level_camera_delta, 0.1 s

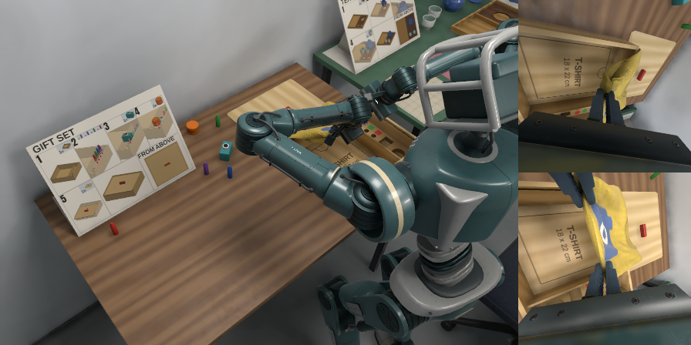R 320 994 1076, -45 86 24, -57 -48 67, 6. L 237 994 1001, -13 87 48, -57 -46 68, 7. Base. Camera 1172, 0 76 64, 100 -1 0

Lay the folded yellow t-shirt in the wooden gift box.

R505509493500500500499 L506509494500501501499
